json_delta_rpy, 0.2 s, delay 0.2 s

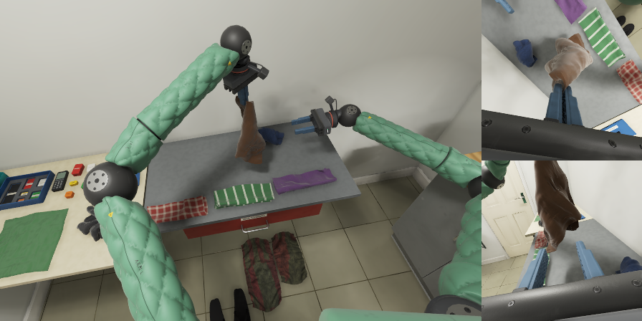R 807 -225 979, 17 98 -11, 98 -18 0, 45. L 841 -29 1135, 7 -7 -99, -47 88 -10, 3. Base. Camera 145 148 1645, 64 -13 -75, -28 -96 -7

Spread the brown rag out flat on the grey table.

{"right": {"rotation": {"roll": 0.2, "pitch": 0.2, "yaw": 0.0}}, "left": {"position": {"x": 0.2, "y": -1.2, "z": -1.8}, "rotation": {"roll": 1.2, "pitch": -0.8, "yaw": -6.7}, "grip": 0.00}}
